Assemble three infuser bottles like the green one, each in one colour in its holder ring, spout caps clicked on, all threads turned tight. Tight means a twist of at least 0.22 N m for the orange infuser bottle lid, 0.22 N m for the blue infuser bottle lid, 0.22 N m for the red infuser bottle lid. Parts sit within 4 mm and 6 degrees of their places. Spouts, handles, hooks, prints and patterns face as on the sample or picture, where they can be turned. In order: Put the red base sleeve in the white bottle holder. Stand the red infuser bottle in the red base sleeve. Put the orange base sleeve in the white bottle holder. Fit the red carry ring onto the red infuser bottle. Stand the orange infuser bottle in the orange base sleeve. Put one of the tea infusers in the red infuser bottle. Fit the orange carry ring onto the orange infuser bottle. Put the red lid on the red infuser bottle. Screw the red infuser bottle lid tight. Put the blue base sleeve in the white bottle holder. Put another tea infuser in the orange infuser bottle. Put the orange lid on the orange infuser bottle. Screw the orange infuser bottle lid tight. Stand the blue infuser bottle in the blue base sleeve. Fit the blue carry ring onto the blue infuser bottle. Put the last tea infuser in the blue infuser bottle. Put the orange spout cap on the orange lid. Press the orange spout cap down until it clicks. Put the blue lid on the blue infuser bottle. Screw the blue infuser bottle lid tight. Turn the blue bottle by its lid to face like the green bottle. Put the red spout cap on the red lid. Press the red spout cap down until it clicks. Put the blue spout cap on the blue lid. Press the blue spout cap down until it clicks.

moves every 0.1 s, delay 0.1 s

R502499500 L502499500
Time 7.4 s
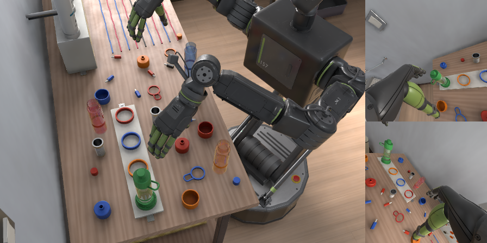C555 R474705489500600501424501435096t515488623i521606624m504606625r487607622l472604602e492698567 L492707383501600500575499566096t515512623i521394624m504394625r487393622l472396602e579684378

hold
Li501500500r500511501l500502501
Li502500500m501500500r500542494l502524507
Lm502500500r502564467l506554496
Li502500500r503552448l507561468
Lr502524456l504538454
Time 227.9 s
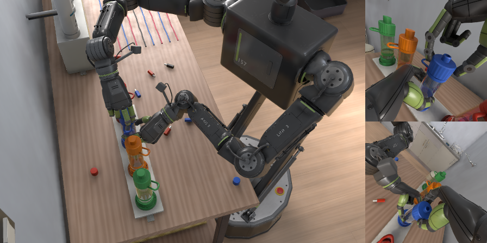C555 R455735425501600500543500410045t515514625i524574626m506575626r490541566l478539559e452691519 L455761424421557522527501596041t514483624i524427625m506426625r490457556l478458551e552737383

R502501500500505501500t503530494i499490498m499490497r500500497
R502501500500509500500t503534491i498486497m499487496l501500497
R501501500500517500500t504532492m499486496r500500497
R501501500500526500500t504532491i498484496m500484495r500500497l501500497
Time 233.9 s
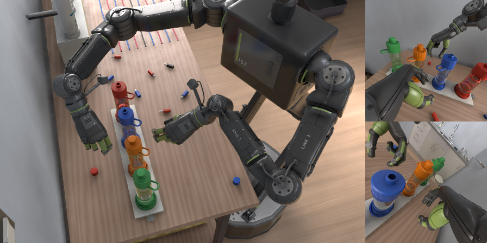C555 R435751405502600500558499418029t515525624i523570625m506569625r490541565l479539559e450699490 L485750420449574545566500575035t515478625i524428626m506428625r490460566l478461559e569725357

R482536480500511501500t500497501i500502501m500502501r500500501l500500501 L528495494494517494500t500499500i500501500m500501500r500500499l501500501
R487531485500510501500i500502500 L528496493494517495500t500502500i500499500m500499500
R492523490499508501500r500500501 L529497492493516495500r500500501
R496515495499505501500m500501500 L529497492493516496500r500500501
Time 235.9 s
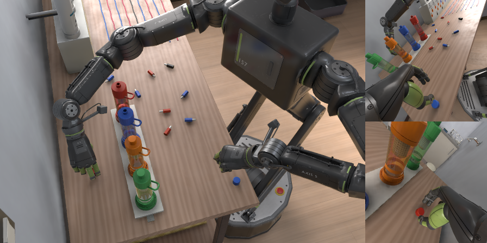C555 R427770395501600500540499408034t515523625i523572625m506572625r490540566l479539559e454708477 L541760392505599512593500463034t515478624i523428625m506428625r490460566l479461560e621688341

L512519489493515503500
L508517492494513503500
L505513496496509503500
L503509499497506502500
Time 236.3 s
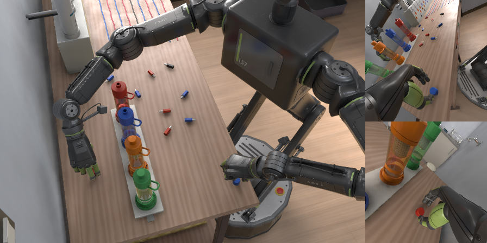C555 R427770395501600500540499408034t515523625i523572625m506572625r490540566l479539559e454708477 L545768387502600501583499444034t515478624i523428625m506428625r490460566l479461560e625689342

L501505500
L500501501
hold
hold
hold
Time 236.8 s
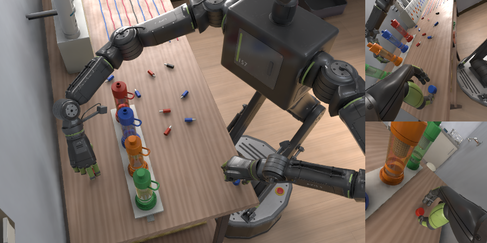C555 R427770395501600500540499408034t515523625i523572625m506572625r490540566l479539559e454708477 L545771387500600500581499442034t515478624i523428625m506428625r490460566l479461560e625690342

hold
R500499502 L500499502
hold
L500499501
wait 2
R501502501
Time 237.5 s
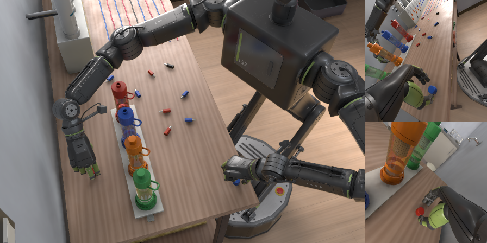C555 R427770396501600500540499408034t515523625i523572625m506572625r490540566l479539559e454708477 L545770387500600500581499442034t515478624i523428625m506428625r490460566l479461560e625690342

R501505501t500502500m500499500
R501507501t500507499i500498500m500497499r500500499
R501508501t500506500i500496500m500495500r500499500e501501495
R501507501t500506500i500496500m500495500r500499500
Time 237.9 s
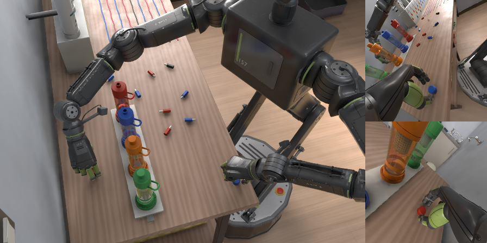C555 R427773396502600500540499408029t515526624i523571625m506570625r490540566l479539559e455710477 L545770387500600499581499442034t515478624i523428625m506428625r490460566l479461560e625690342

R500503501t500504500i500495500m500496500r500500501
R500501501t500504500i500495500m500495500
R501500501t499505500m500495500
R501500501t499500500i500495500m500501500
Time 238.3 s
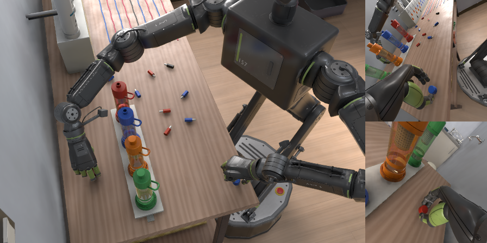C555 R427774396501600500540499408019t516530625i524565625m506565626r490540567l479539559e455710476 L545770387500600499581499442034t515478624i523428625m506428625r490460566l479461560e625690342

Rt500505498i500499499m500499499r500500499
Rt501512496i499496499m500495498r500500497l500500498
Rt502516495i499495498m500492497l501500497
R501498501t501512497m500494498r500500497
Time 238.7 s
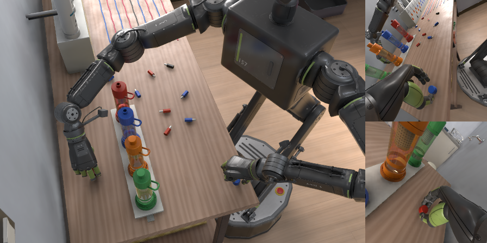C555 R427775396501600500540499408017t515532624i524564625m506564625r490540565l478539558e455710476 L545770387500600500581499442034t515478624i523428625m506428625r490460566l479461560e625690342

R501490501r500500497l501501497
R501480503500499500500t501511497r500500497
R504470511500496500500r500500497l500500498
R507463518500493500500r500500497l500500498
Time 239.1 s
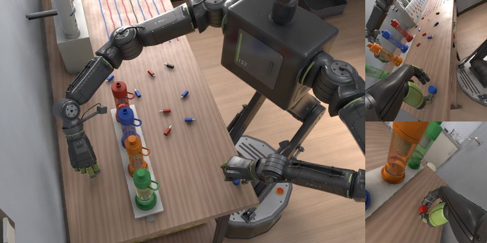C555 R427769397501600500541499409017t515532624i524564625m506564625r490540561l479540555e454708477 L545771387500600500581499442034t515478624i523428625m506428625r490460566l479461560e625690342

R509459526500491500500t502512496l500500498
R511457531500490500500t502514495i499494498m500493497r500501497l500501498e492479532
R512459534501490499500t502515495i499493498m500492497l500501498
R513460536501490499500t501516495i499492498
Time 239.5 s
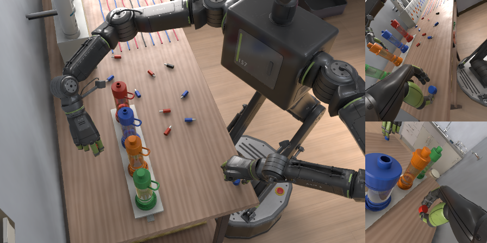C555 R431751408500600500553500415016t516533624i524564625m506564625r490540558l479540553e450700490 L545771387500600500581499442034t515478624i523428625m506428625r490460566l479461560e625690342

R514462538500490499500r500501499l500501499
R515464539501490499500l500501499
R515466541501490500500
R515468542501489500500r499501499
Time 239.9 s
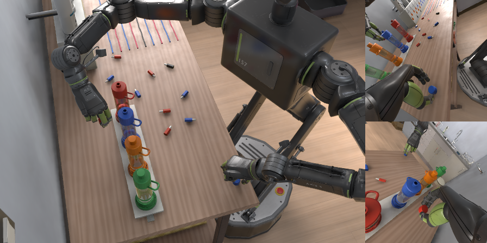C555 R437735425500600501566501424016t516533624i524564625m507564625r490541557l478542551e449694505 L545770387500600500581499442034t515478624i523428625m506428625r490460566l479461560e625690342

R516471544500489499500e506488533
R517476545500490499500
R515483542501491499500
R513491536501493499500
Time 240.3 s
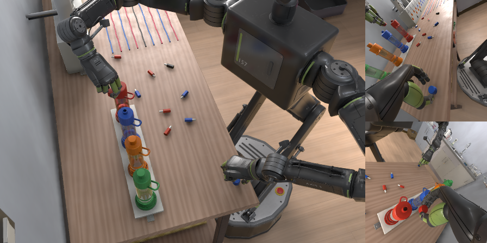C555 R443724444499600501576501435016t516533624i524564625m507564625r490542556l478542551e452689521 L545770387500600499581499442034t515478624i523428625m506428625r490460566l479461560e625690342

R509498525500495499500
R506504515500496499500
R503504506
R502501501501499500500
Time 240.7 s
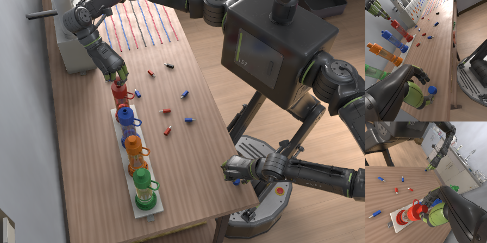C555 R446724454500600501581501441016t516533624i524564625m507564625r490542556l478542551e455689530 L545770387501600499581499442034t515478624i523428625m506428625r490460566l479461560e624690342

hold
hold
R500501501500500499500
R500503501
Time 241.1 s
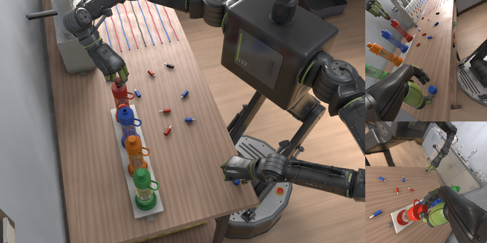C555 R446725454500600501581501442016t516533624i524564625m507564625r490542556l478542551e455690529 L545770387501600499581499442034t515478624i523428625m506428625r490460566l479461560e624690342

R500504500499500499500
R500504500
R501505500
R501506500t501511497i499493498m499494498r500501500
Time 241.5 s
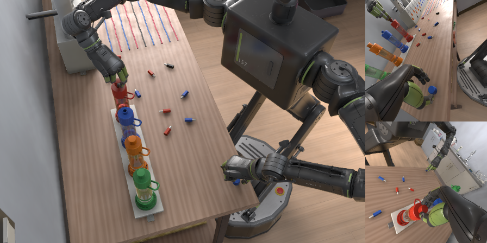C555 R446727454501600501581499442016t516533624i524564625m507564625r490542556l478542551e455690530 L545770387501600499581499442034t515478624i523428625m506428625r490460566l479461560e624690342

R501505501t500504499i500498499m500498499
R501502501t500499500i500501500m500501500r500499500
Rt500497500i500504500m501503500r500499500
Rt500495500i500505500m500505500
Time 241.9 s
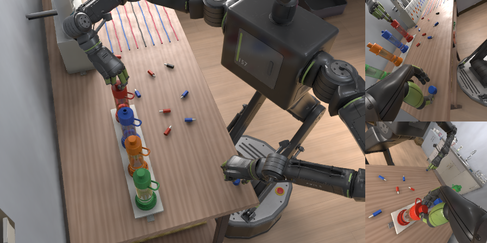C555 R446729454501600500581499442019t516531624i524565625m506565625r490542556l478542551e455691530 L545770387500600499581499442034t515478624i523428625m506428625r490460566l479461560e624690342

Rt500492500i499506500m500507500r500500503l500498504
Rt499494500i499503500m500504500r500499504l500499503
Rm500501500r500499507l501498506
R502498500l501500503
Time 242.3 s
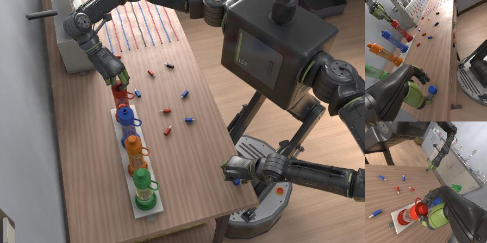C555 R446729454501600501581499442032t515524624i524571625m507571625r490541559l478541554e455691530 L545770387501600499581499442034t515478624i523428625m506428625r490460566l479461560e624690342

R502492500r500500504l500500503
R503486498r500500502l500500502
R508487493r500500502
R513492489
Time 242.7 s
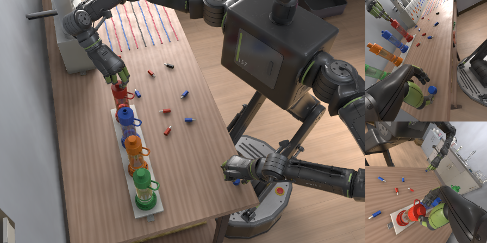C555 R447725453501600500581499442032t515523624i523571625m507571625r490540564l478540558e455690529 L545770387501600499581499442034t515478624i523428625m506428625r490460566l479461560e624690342

R513498489l500500501
R511503491499500501500r500500501
R506508496
R503511500l501499501
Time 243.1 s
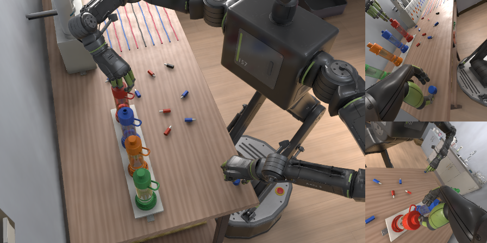C555 R452726449500600500581500442032t515523624i523571625m507571625r490540566l478540559e455690528 L545770387501600499581499442034t515478624i523428625m506428625r490460566l479461560e624690342

R501513501
R500516501e501501503
R500518501
R499520501t501501501
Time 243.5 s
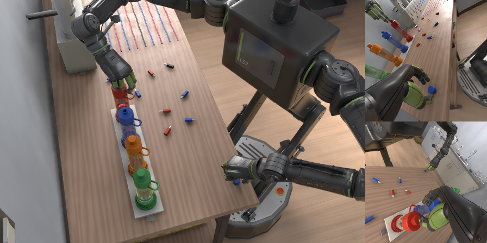C555 R452726449498600499581501441033t514523623i523571625m507571625r490540566l479539560e455690528 L546770387500600499581499442034t515478624i523428625m506428625r490460566l479461560e624690342

hold
R499518502500500497500t502502502
R499511502
R499504502
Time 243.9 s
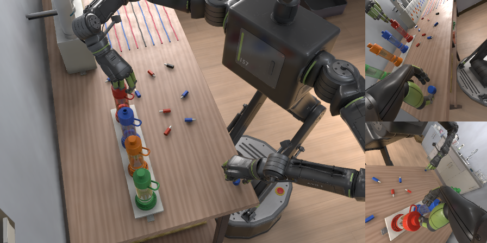C555 R452726449497600500581503441033t514523624i523571625m507571625r490540566l479539560e455690528 L546770387500600499581500442034t515478624i523428625m506428625r490460566l479461560e624690342

R499498502
R500493501
R501492501
Rt500500499
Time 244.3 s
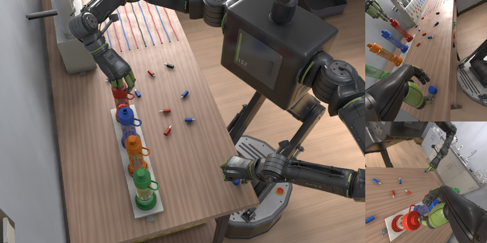C555 R451725449500600500581500441031t516524625i523571625m507571625r490540566l479539560e454690527 L545770387501600500581499442034t515478624i523428625m506428625r490460566l479461560e624690342

Rt499499499
hold
hold
L500503501
L501507501
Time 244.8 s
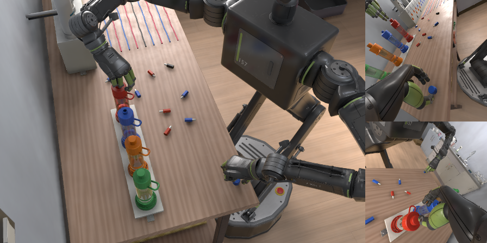C555 R452724449500600500581500441032t515523624i523571625m507571625r490540566l479539560e455690528 L545770387500600499581499442034t515478624i523428625m506428625r490460566l479461560e625690342

L501508500t500495500i500502500m500502500r500500499l500500499
L501508500t500496500i500504500m500504500r500499500
L501507500t500496500m500505500r500499500
L501504500t500496500i500504500m500505500r500500501
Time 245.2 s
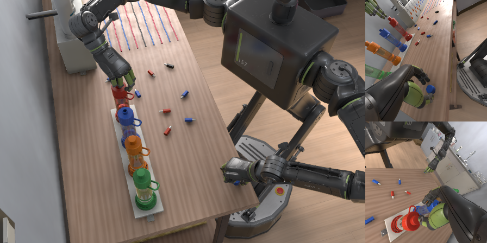C555 R452724449500600500581500441032t515523624i523571625m507571625r490540566l479539560e455690528 L545774387501600499581499442029t515475624i523430625m506430625r490460566l479461559e623692342

L501502500i500504500m500505500
Lt500497500i500504500m500505500
L501500501t500497500i500504500m500505500
Lt500501500i500505500m500505500
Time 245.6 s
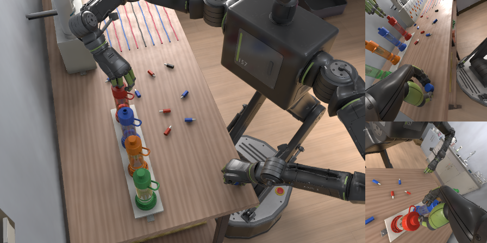C555 R452724449500600500581500441032t515523624i523571625m507571625r490540566l479539560e455690528 L545775387501600499581499442020t515471624i523435625m506436625r490460567l479461559e623693342

Lt500499500i501500500m500501500
Lt500492498i500502499m500502498r500500498
Lt501484495i499504498m500504497r500500497l500500497
Lt502482495i498507498m500507497
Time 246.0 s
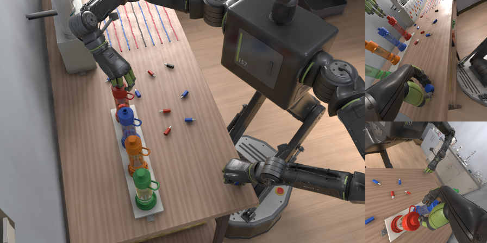C555 R452724449500600500581500441032t515523624i523571625m507571625r490540566l479539560e455690528 L545775387501600499581499442019t515471624i524437625m506438625r490460566l479461559e623693342

L501500500t502485495r500500497l501500497
Li499509498m499508497r500500497l501499498
Lt501486496i499509497r500500497l501499498
Lr500500497l500500498
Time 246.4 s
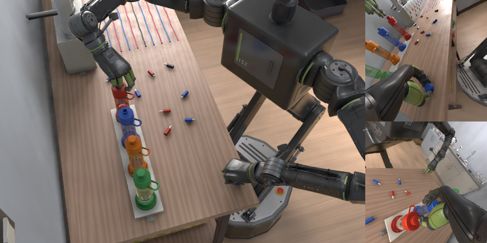C555 R452724449500600500581500441032t515523624i523571625m507571625r490540566l479539560e455690528 L545776387500600499581499442016t515469624i523436625m506438625r490460562l479460556e623693342

Lr500500497l500500498
hold
R501494501 L501495500t501484495r500499497l500499498
R501486501 L500487501
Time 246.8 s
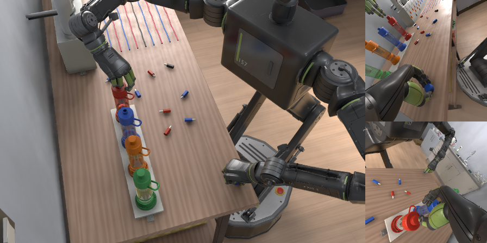C555 R452724449500600500581500441032t515523624i523571625m507571625r490540566l479539560e455690528 L545776387501600499581499442016t515469624i524437625m505439625r490460559l479460553e623693342

R501475500 L493479504e494489498
R501465500 L482475508r499499499l500499499
R501458500 L472473513
R501452500e497482489 L465473516
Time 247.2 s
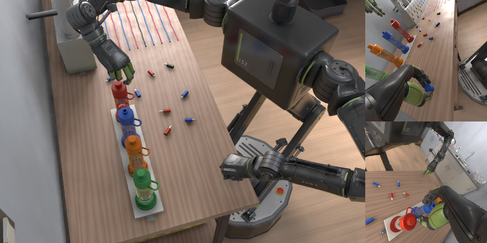C555 R452714449500600500581500441032t515523624i523571625m507571625r490540566l479539560e454687526 L541768389500600499581499442016t515469624i524437625m505439625r490459557l478459552e620689341

R501453501 L461474516r500498499
R501458501 L460474517
R502467501 L461475518
R502476501 L461476517e455485507
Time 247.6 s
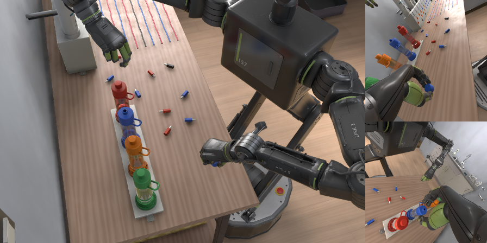C555 R451695449500600500581500441032t515523624i523571625m507571625r490540566l479539560e453680521 L524757395501600499581499442016t515469624i524437625m505439625r490457556l478458551e601684339

R502486500 L460476517e454484511
R501494500 L459476517
L459477518
L460478518
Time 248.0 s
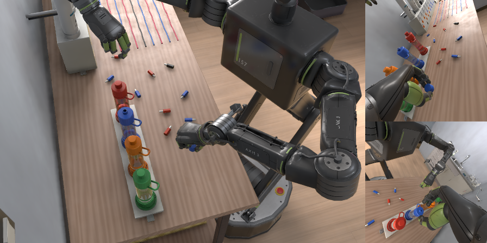C555 R451688449500600500581500441032t515523624i523571625m507571625r490540566l479539560e452678519 L506746403501600499581499442016t515469624i524437625m505439625r490457556l478458551e581678343

L460478517
L460478517e464493520
L459479517e464493523
L459480517500500500500e465496525
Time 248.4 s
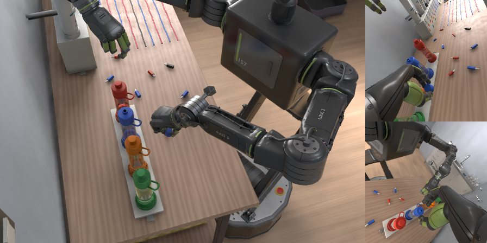C555 R451689449500600500581500442032t515523624i523571625m507571625r490540566l479539560e452678519 L487737410501600500581499442016t515469624i524437625m505439625r490457556l478458551e565674351

R502499500 L459480518e466498527
L459480518e467501529
L461483516e470502530
L466487515
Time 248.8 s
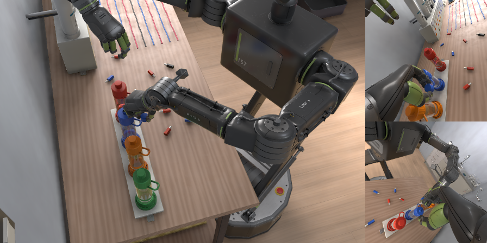C555 R451689449500600500581500441032t515523624i523571625m507571625r490540566l479539560e452678519 L468729418502600500581499441016t515469624i524437625m505439625r490457556l478458551e549673363

L474492511
L483498507e487512515
L492501504e492513508
L498501501500500501500
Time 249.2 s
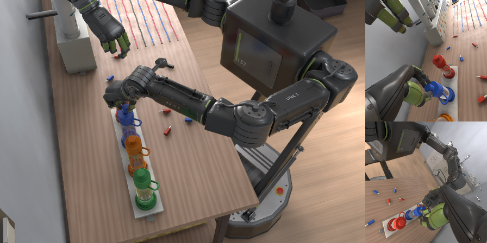C555 R451689450500600500581500441032t515523624i523571625m507571625r490540566l479539560e452678519 L455725423501600500581499441016t515469624i524437625m505439625r490457556l478458551e540676373

hold
hold
hold
hold
hold
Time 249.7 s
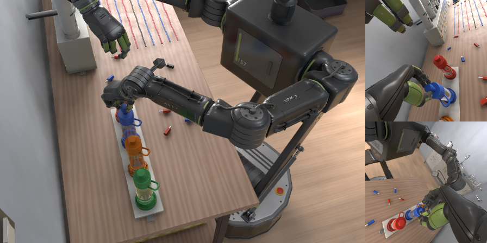C555 R451689449500600500581500442032t515523624i523571625m507571625r490540566l479539560e452678519 L454726423501600500581499441016t515469624i524437625m505439625r490457556l478458551e539678373

R502499499 L502498499
hold
L502498500
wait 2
L502501501
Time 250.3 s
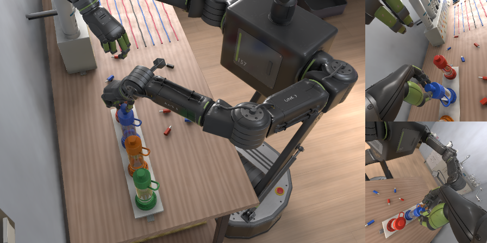C555 R451689449500600500581500441032t515523624i523571625m507571625r490540566l479539560e452678519 L454726423501600500581499441016t515469624i524437625m505439625r490457556l478458551e540677373

L502503501
L502504500
L502504500
L502505500
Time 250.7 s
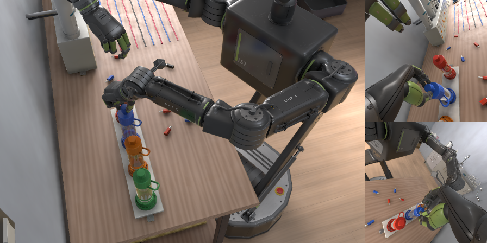C555 R451689449500600500581500441032t515523624i523571625m507571625r490540566l479539560e452678519 L454727424501600500581499441016t515469624i524437625m505439625r490457556l478458551e540678373

L501506500t501488496i499506498m500505498
L501504500t500496499i500502499m500502499
L502502500t500501500i500499500m500499500
L502500500t500503500i500497500m500497500
